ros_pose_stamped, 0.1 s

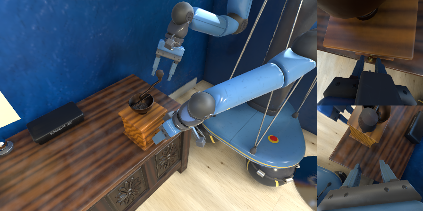R 444 -272 169, 42 -7 -90, 61 -72 34, 55. L 594 -127 38, 30 -48 -82, -95 -6 -31, 34. Camera 847 175 570, -47 -56 -69, -73 68 -5
right_pose: {position: {x: 0.4444, y: -0.2715, z: 0.1694}, orientation: {x: 0.908, y: 0.358, z: 0.189, w: 0.112}}
right_gripper: {position: 0.0549}
left_pose: {position: {x: 0.5944, y: -0.1275, z: 0.0384}, orientation: {x: 0.667, y: -0.683, z: 0.290, w: 0.065}}
left_gripper: {position: 0.0339}

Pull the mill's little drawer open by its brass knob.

right_pose: {position: {x: 0.4444, y: -0.2716, z: 0.1693}, orientation: {x: 0.908, y: 0.358, z: 0.189, w: 0.111}}
right_gripper: {position: 0.0939}
left_pose: {position: {x: 0.5955, y: -0.1295, z: 0.0370}, orientation: {x: 0.667, y: -0.683, z: 0.290, w: 0.065}}
